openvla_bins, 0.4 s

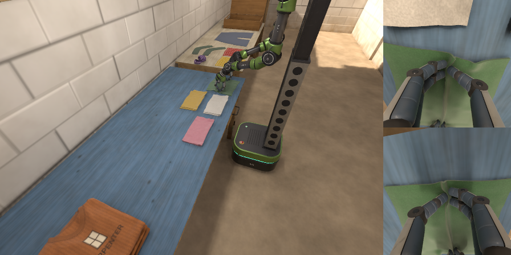R 342 -472 1879, 2 75 67, 91 27 -33, 1, tips 0 -7 146, 12 11 147, -12 11 147. L 251 -340 1733, 2 75 67, -91 -27 32, 1, tips 0 9 146, 12 -9 147, -12 -10 147. Base. Camera 1725, -2 -75 -67

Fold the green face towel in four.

125 118 121 128 128 128 0 128 128 128 128 128 128 128 128 128 126 119 121 128 128 128 0 128 127 128 128 128 128 128 128 128 128 128 128
